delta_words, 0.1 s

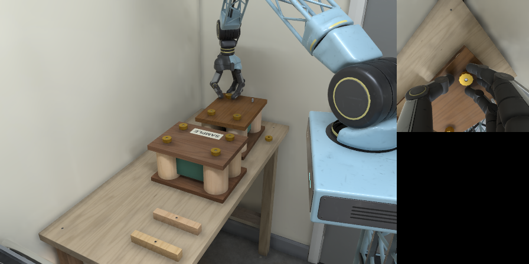R 113 579 1461, 1 100 -1, 97 -1 26, 51, tips 0 -31 176, 30 16 176, 0 43 178, -30 16 176. Base. Camera 754, -1 47 88, 100 3 0

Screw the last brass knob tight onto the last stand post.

R right 1 up 8 tipaway 0 open 20t500488500i500522502m500512500r500523502 B500500500
